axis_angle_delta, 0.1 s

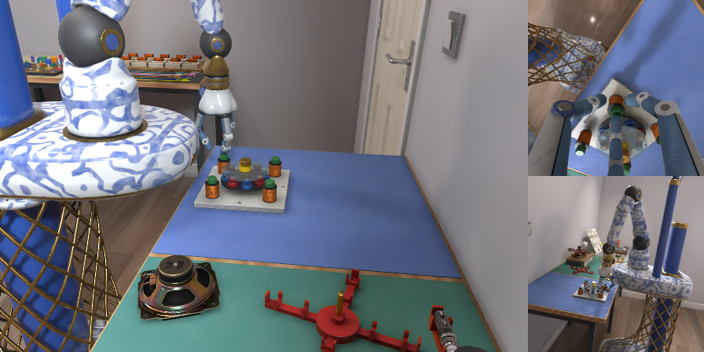R 236 223 77, 0 0 -100, 99 13 0, 33, tips 0 -24 147, 21 12 146, -21 12 146. Base. Camera 457 -748 471, -10 90 -44, 99 11 1

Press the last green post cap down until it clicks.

position: 0.0 0.0 -1.1; rotation: 0.94 0.34 -0.10 0.1; gripper: 3.3; thumb: 0.0 0.0 0.0; index: 0.1 0.1 0.0; middle: -0.1 0.0 0.1
base: 0.0 0.0 0.0
